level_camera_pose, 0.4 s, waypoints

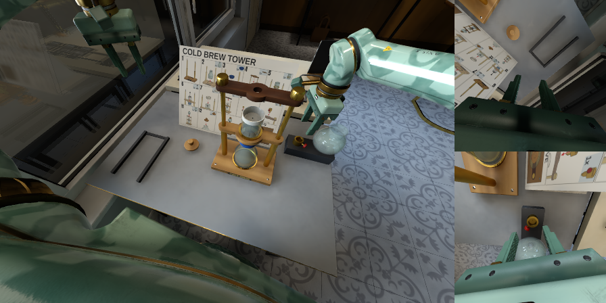R 264 366 345, 0 100 -2, 2 2 100, 51. L -263 228 422, 0 100 0, -97 0 -25, 38. Base. Head 22 57. Camera 511, 0 84 55, 100 0 0
R566592336500600498502502600051 L434557355500600500403500475038 B500500500 E500500

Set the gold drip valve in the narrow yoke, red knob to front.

R567608338500600500513500599051
